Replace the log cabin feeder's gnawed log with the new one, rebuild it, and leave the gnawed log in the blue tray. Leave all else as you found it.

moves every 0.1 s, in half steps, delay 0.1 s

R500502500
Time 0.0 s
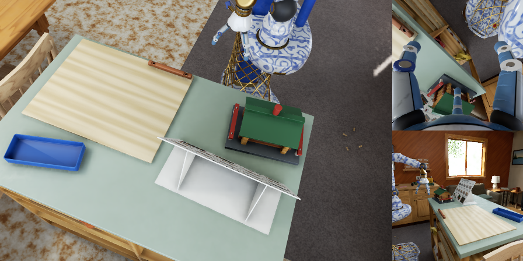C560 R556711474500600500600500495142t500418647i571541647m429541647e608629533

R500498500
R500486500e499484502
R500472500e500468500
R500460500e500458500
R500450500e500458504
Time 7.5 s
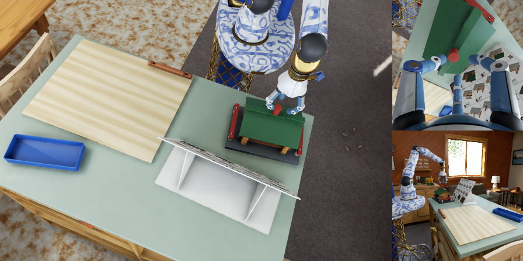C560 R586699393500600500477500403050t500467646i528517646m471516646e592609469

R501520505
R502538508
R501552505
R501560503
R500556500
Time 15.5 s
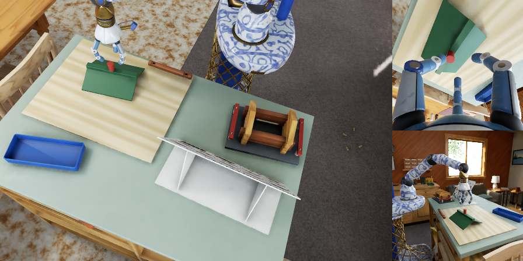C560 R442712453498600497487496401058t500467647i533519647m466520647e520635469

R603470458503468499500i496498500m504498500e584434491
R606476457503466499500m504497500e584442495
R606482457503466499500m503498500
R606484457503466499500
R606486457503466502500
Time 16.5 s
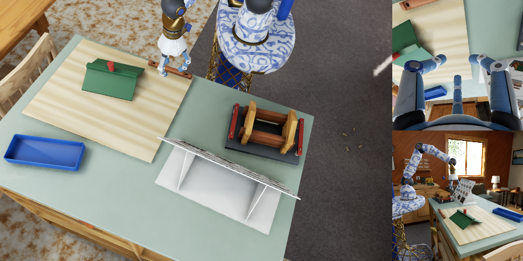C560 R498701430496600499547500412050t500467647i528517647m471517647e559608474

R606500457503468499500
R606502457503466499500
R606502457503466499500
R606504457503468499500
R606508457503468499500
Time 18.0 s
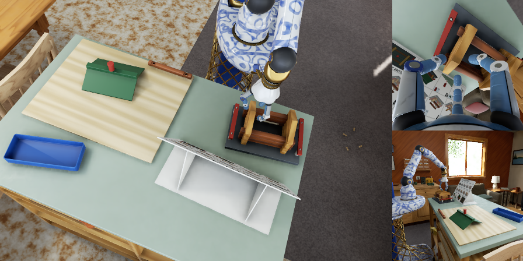C560 R570717399495600502597506476050t500467647i528517647m471517647e580609466

hold
hold
hold
R500524500
R500544500500498500500
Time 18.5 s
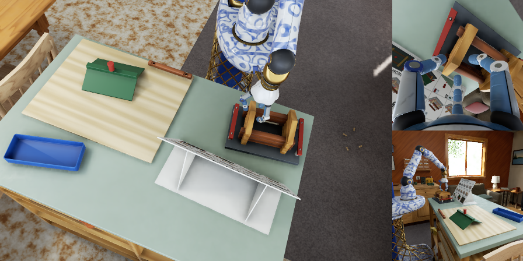C560 R570718399495600501597505476050t500467647i528517647m471517647e581610465

R500554500
R499550502
R495540501
R492528502
R493514500
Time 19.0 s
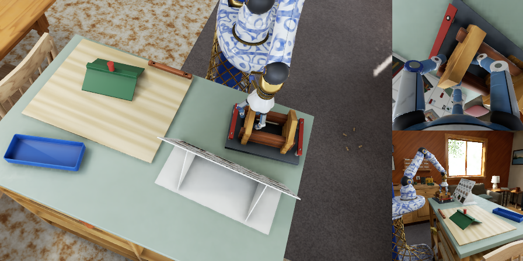C560 R569730400495600502597505477050t500467647i528517647m471517647e580614459

hold
hold
hold
Rt500509503i492495501m508496501
Rt500508503
Rt500509502i492495500m508495500
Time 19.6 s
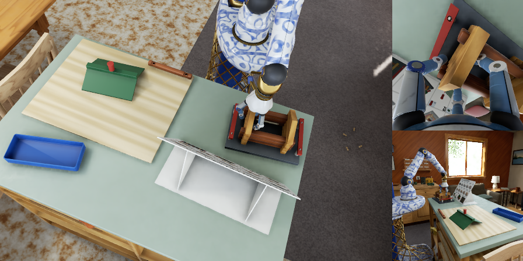C560 R569731400495600501597505477043t500471649i525515648m474515648e580614458

R499502502t500514499i491494499m510494499
Rt500516497i491493498m509493498
Rt500514497i491492498m509493499
Rt500519494i492492497m509490497
Rt500521492m510488495
Rt500524489i493491497m511484493
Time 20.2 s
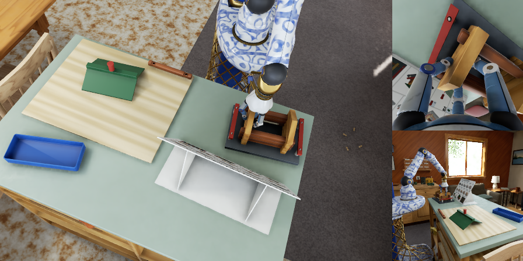C560 R569731400495600501597505477025t500483650i518514649m483513649e580614459

Rt500526486m509482493
hold
hold
R500490500
R500472500t500513494
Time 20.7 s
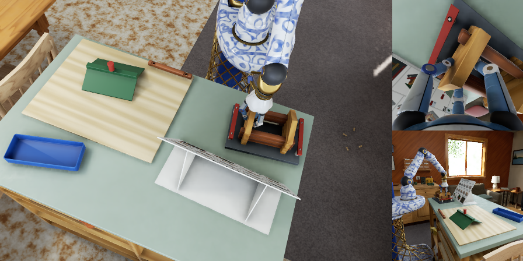C560 R569731400495600501597505477024t500485650i517515649m483514649e580614459

R493448500t500519490
R477436503t500525486
R445458508500498500500i495489497m508487494
R417490512500496500500t500526485m508488495
R402516513500496500500t500526485
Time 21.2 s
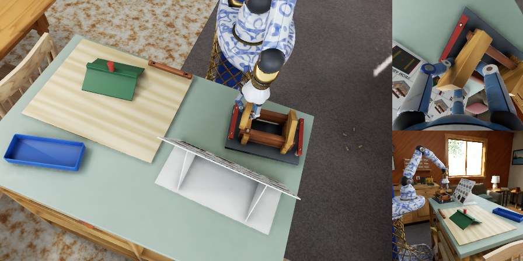C560 R561719401495600501597505478024t500485649i516517649m482513649e578610465

R401530515502496501500
R406540515502496501500
R408546512499496502500
R410548513499496502500
R411552514499496502500
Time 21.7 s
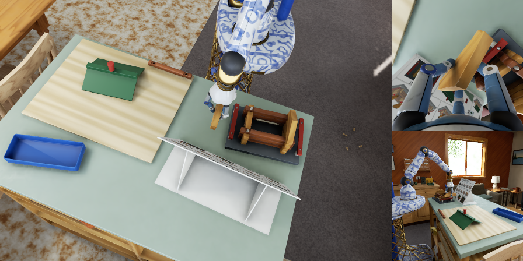C560 R535728405495600501598505482025t500487648i516518649m482515649e567613461

R415556511499496502500
R421560510499496502500
R439566509500496500500e460536473
R462568506
R483554502
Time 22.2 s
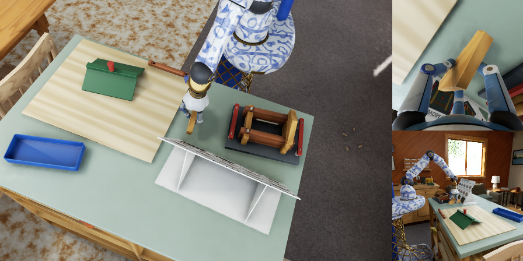C560 R515744408496600502599505485025t500487648i516518649m482515649e554623453

R495534501
R501516503
R500506500
hold
hold
R503504499t500504499i496490497m506489496
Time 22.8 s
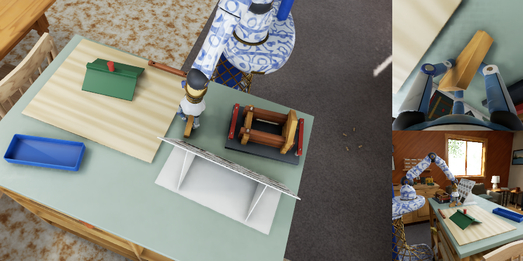C560 R514750408495600501599505485025t500487648i516518649m482516649e550627450

Rt500501500i499496499m502496499
Rt500500499i501501500m500501500
Rt500502498m498502500
R503502499t500501498i503502500m497502500
R504498500t500499499i503501500m497501500
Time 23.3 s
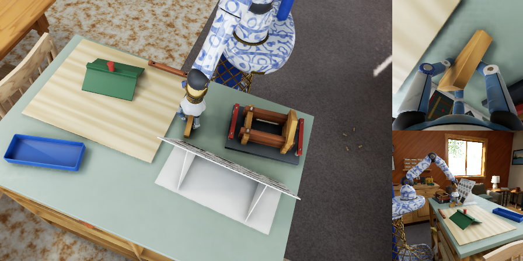C560 R514750408495600501599505485028t500484648i516518649m482516649e551627450

R507482500t500494500i506501500m495501500
R507462500t500488499i508499499m492501499
R505434499t500485499i510500498m490502498
R505412499i508499498m492501498
R517404498500500500500i504499499m497500499
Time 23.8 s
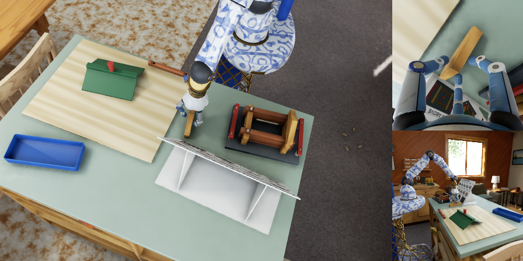C560 R516739408495600501599505485047t500470647i526518648m472518648e554622454

R535408495m500499500
R562424489500502500500
R585442484i500499500m501499500
R598456482501502498500
R601460482501504498500
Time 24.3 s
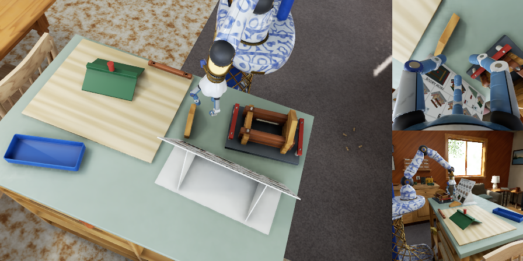C560 R531718405494600500599506484051t500467647i529517647m471517647e564612465

R602464483
R605468482503502499500
R606472480501502498500
R606476480501502498500
R605478482501502498500
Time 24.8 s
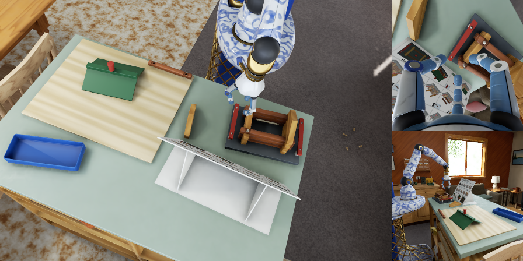C560 R559709400494600501598506481051t500467647i529517647m471517647e574608470

R608482481500504500500e538500499
R608488481e538502494
R608492481501502498500e534506489
R606500480499502497500
R606514480499502497500
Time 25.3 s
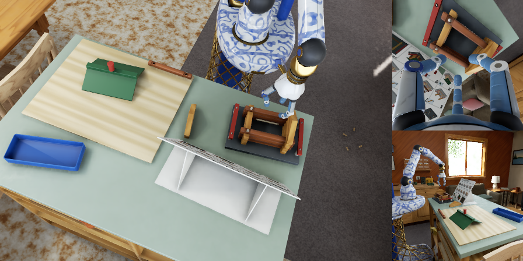C560 R587704394494600501598506479051t500467647i529517647m471517647e584608468

R595538483501502498500
R577562487500504500500
R543578493498502499500
R515584497
R500578500
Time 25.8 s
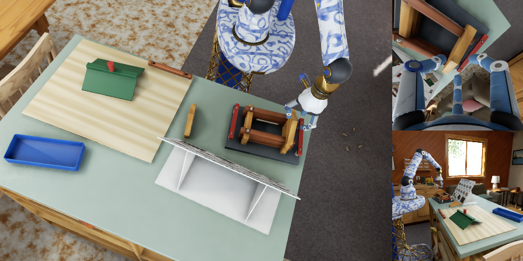C560 R607718391494600502597506477051t500467647i529517647m471517647e593615459

R497566501
R494548503
R490530501
R492514502
hold
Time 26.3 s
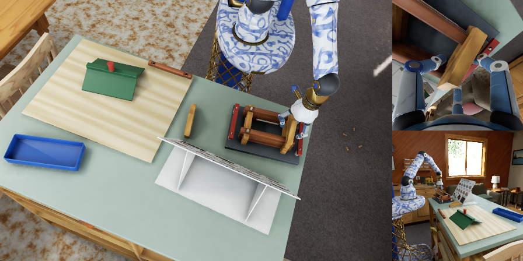C560 R606731391495600501597505477051t500467647i529517647m471517647e594619453

R500502500
hold
hold
hold
Rt500510503i492495501m508495501
Rt500508503
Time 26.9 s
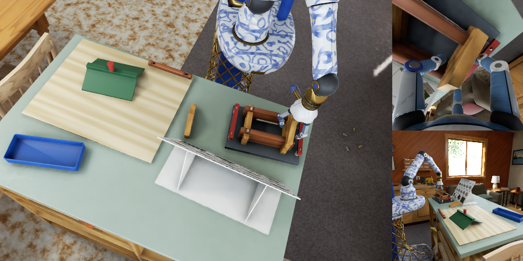C560 R606731391495600501597505477050t500467647i529516647m471517647e594619453

Rt500509502i491495500m509495500
Rt500514499i490494499m509495499
Rt500515497i489494497m507495498
Rt500516496i489492496m510493497
Rt500518494i489490495m510490496
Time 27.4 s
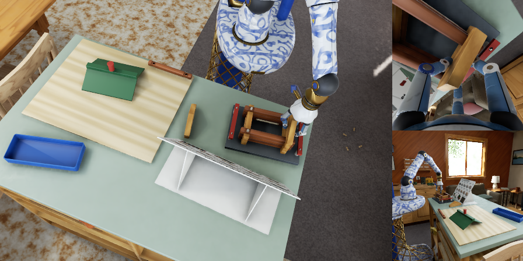C560 R606731391495600501597505477025t500481650i517513648m482512648e594619453

Rt500520493i489487494m510488495
Rt500522490i490484492m510485493
Rt500525487i492482492m509483492
Rt500526485m508481492
hold
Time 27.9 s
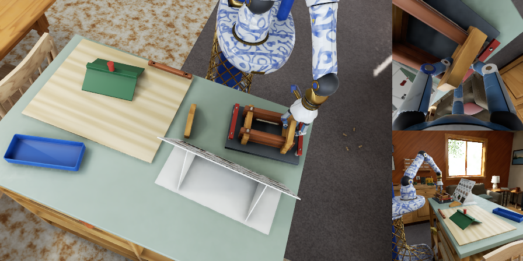C560 R606731391495600501597505477021t500482650i514512647m485512647e594619453

R500500500
R500486500
R497468501
R486442508
R471424518
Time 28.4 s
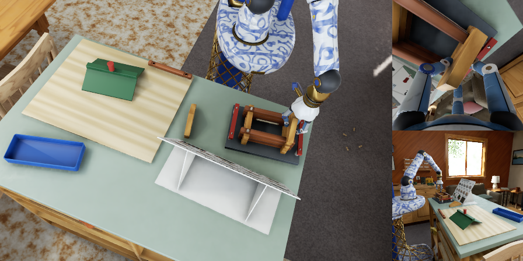C560 R605726391495600501597505477021t500482650i514512647m484511647e593618455

R446434534
R425456547
R411482555
R404502558
R404516558
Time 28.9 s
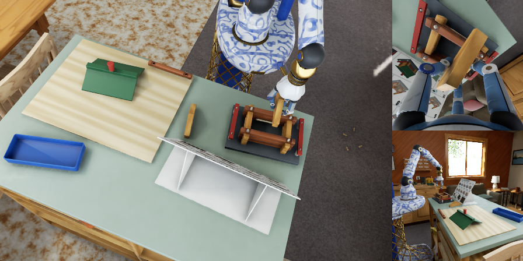C560 R588714402495600500597505477021t500482650i514512647m484511647e585608469

R405524556
R408532556
R410538557
R411542555
R412544553
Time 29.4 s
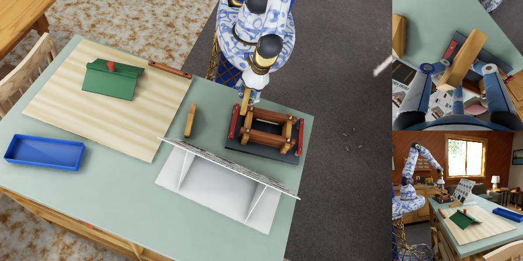C560 R563721418496600501597504477021t500482650i514512647m484511647e577604477

R415548552
R418552550
R418558550501498503500
R423564546
R441574535
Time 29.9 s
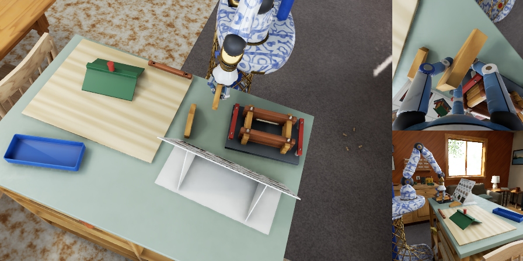C560 R540735432495600501597505478021t500482650i514512647m484511647e568606473

R461578524
R481564512e476528458
R495540504e491518472
R500520500e500508488
hold
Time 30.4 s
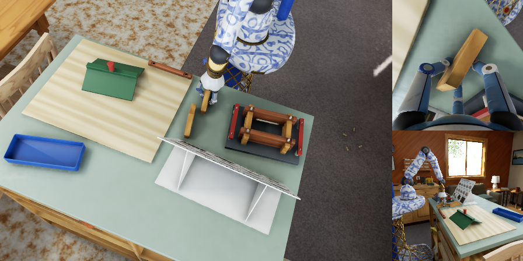C560 R533750436495600501597505478021t500482650i514512647m484511647e559614462

Rt500514495i502496499m501497499
Rt500519493i503493499
Rt500515495i502494499m501498499
Rt500504499i499496500m500497500
R503504499t500498500i499498500m499497500
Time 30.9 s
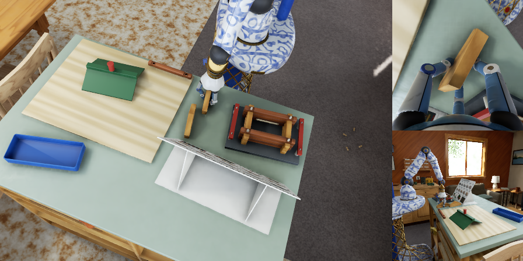C560 R533750436494600501597506478023t500483650i516514647m485515647e559614462

Rt500497500i500498500
R503502499t500497499i501499499m498498499
Rt500498499i502500499m497499499
R503498499t500495499i506502500m494501500
R505482499t500490497i510503500m490504500
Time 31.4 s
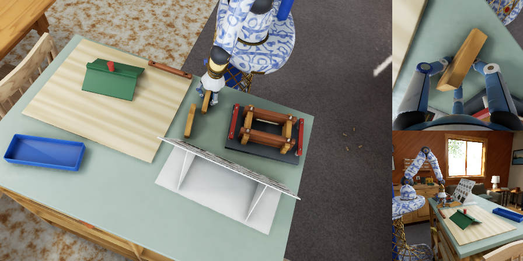C560 R533750436494600501597506478027t500478650i516513647m482513647e559614462

R508462498500502500500t500487497i514505500m488506500
R507436500500506500500t500492498i510503500m491504500
R503418499500510500500i504501500m497501500
R506418497501522498500t500501500
R513426494499534497500
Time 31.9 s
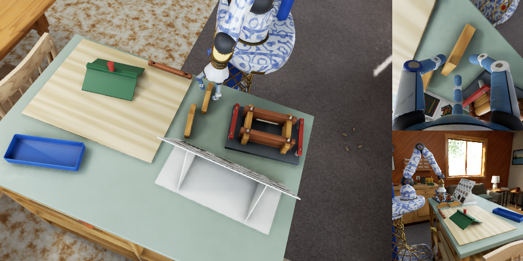C560 R535734436494600501596506472052t500466647i529517647m471517647e565607472

R522434485499538497500
R532440481501540498500
R541448477501540498500
R548456472501540498500
R554464471501540498500
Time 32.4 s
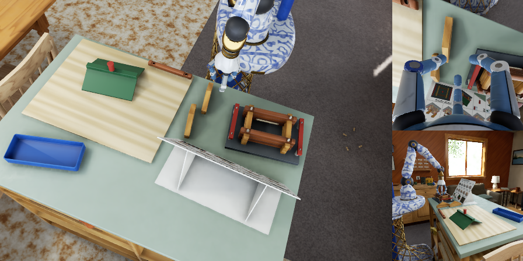C560 R543718431496600502580504440050t500467647i529517647m471517647e572602485

R557470468501540498500
R561480466499538497500
R564486465499538497500
R564492465500538500500
R564498465500540500500
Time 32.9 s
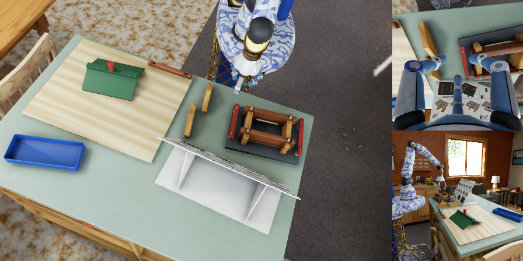C560 R559711422498600503553504415050t500467647i529517647m471517647e576602486

R564506465499540497500
R564510465499538497500
R563518467501538498500
R561524466501540498500
R558532467500540500500
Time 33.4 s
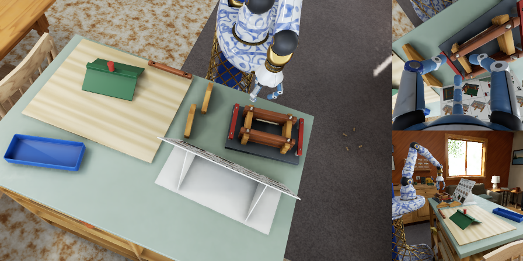C560 R577713413499600505519505402050t500467647i529517647m471517647e581604478

R552542470500538500500
R543552477498538499500
R533560482499538497500
R519560490499530497500
R509556496500520500500e519518472
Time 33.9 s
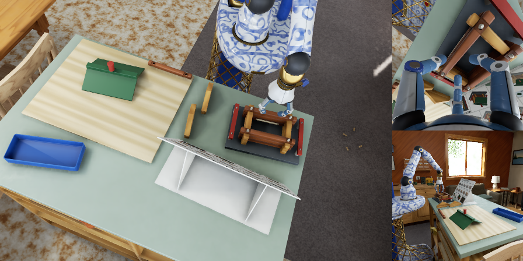C560 R588726406501600506483506402050t500467647i529517647m471517647e587610466

R502544504500510500500
R502530508
R500516507498500499500
hold
hold
